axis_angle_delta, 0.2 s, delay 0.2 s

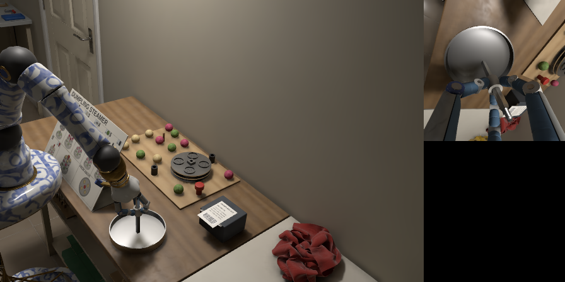R 320 -375 973, 38 1 -92, 92 1 38, 22, tips 0 -18 145, 17 9 146, -17 9 146. Base. Camera -181 -1222 1861, 58 62 -53, 77 -64 9

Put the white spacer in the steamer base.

position: -0.2 0.0 -2.1; rotation: -0.02 -1.00 0.00 9.5; gripper: 0.7; thumb: 0.0 0.3 -0.1; index: -0.5 -0.3 -0.2; middle: 0.3 -0.4 -0.2
